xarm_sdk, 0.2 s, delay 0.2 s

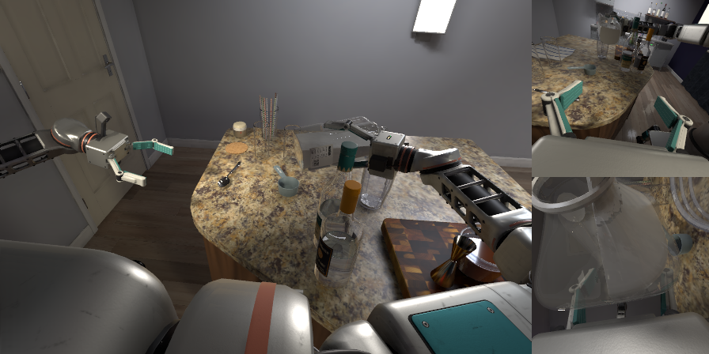R 672 -388 234, 50 86 -11, 3 -14 -99, 100. L 585 74 182, -5 -96 -26, -100 5 0, 143. Camera 7 -291 590, 80 10 -59, 12 -99 0
right.set_servo_cartesian([671.8, -387.7, 234.1, -96.1, -5.7, -29.9])
right.set_gripper_position(592)
left.set_servo_cartesian([585.2, 73.6, 181.7, -180.0, -74.8, -93.0])
left.set_gripper_position(846)

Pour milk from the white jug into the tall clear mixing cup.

right.set_servo_cartesian([669.7, -386.6, 239.1, -96.0, -5.9, -29.9])
right.set_gripper_position(530)
left.set_servo_cartesian([584.3, 74.1, 182.2, -179.8, -74.8, -93.2])
